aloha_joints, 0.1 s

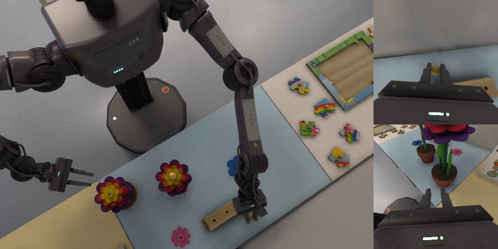R joints 20 119 -77 127 15 28 -119, 343 -329 121, 53 62 -57, 76 -65 0, 24. L joints 69 16 -78 44 -36 -21 -93, 774 106 43, 63 -14 -76, -22 -98 0, 22. Torso joints 718. Base. Camera 594 -74 1127, -23 15 -96, 53 85 0
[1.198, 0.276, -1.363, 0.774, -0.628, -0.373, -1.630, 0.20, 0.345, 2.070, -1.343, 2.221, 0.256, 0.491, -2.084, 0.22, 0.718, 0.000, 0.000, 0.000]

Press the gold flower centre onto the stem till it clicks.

[1.221, 0.301, -1.344, 0.897, -0.694, -0.433, -1.582, 0.01, 0.345, 2.070, -1.344, 2.221, 0.257, 0.491, -2.084, 0.22, 0.718, 0.000, 0.000, 0.000]
